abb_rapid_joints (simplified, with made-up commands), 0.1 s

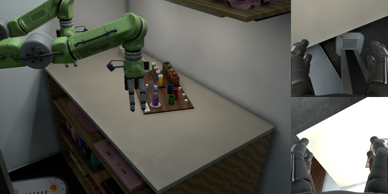R joints 4 9 71 27 127 138 33, 581 -237 1017, 0 0 -100, 0 100 0, 126, tips 18 -74 147, 18 74 147, -18 74 147, -18 -74 147. L joints -5 -59 93 83 109 161 -156, 348 172 1018, 0 0 -100, 0 -100 0, 126, tips 18 74 147, 18 -74 147, -18 -74 147, -18 74 147. Torso joints 781. Base. Camera 453 -1148 1556, 16 85 -51, 98 -19 -1
T_ROB_R: MoveAbsJ [4.4,9.5,71.3,27.1,127.4,138.2,33.0], v10, fine, tool0;
T_ROB_R: g_MoveTo 126.1;
T_ROB_R: Set_thumb [18.4,-73.8,146.7];
T_ROB_R: Set_index [18.4,73.6,146.7];
T_ROB_R: Set_middle [-18.4,73.6,146.7];
T_ROB_R: Set_ring [-18.4,-73.6,146.7];
T_ROB_L: MoveAbsJ [-5.4,-59.2,93.5,82.9,108.8,160.6,-155.8], v10, fine, tool0;
T_ROB_L: g_MoveTo 126.1;
T_ROB_L: Set_thumb [18.4,74.0,146.6];
T_ROB_L: Set_index [18.4,-74.1,146.5];
T_ROB_L: Set_middle [-18.4,-74.1,146.5];
T_ROB_L: Set_ring [-18.4,74.1,146.5];
Set_torso [780.8];
Set_base [0.0,0.0,0.0];

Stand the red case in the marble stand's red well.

T_ROB_L: MoveAbsJ [-5.4,-59.2,93.5,83.0,108.8,160.6,-155.7], v200, fine, tool0;
Set_base [6.4,17.4,-6.8];
